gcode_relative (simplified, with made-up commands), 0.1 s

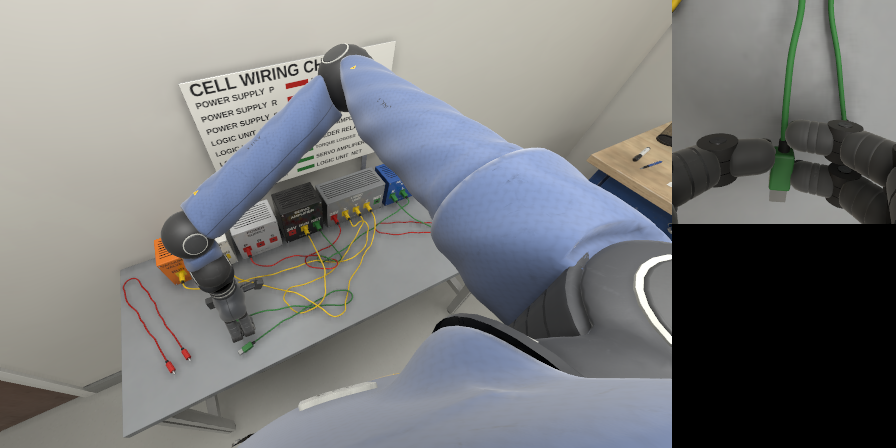R 488 72 47, -5 1 -100, -100 5 5, 7, tips 0 -17 158, 15 10 160, -15 14 160. Base. Head -26 52. Camera 126 -36 828, 56 -27 -79, -44 -90 0

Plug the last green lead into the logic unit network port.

G91 G1 X1.1 Y-5.7 Z2.1 A0.0 B0.0 C-0.5 S0.0
M100 (thumb) 0.0 1.0 -0.5
M100 (index) 0.0 -1.3 -0.7
M100 (middle) 0.0 -0.9 -0.7
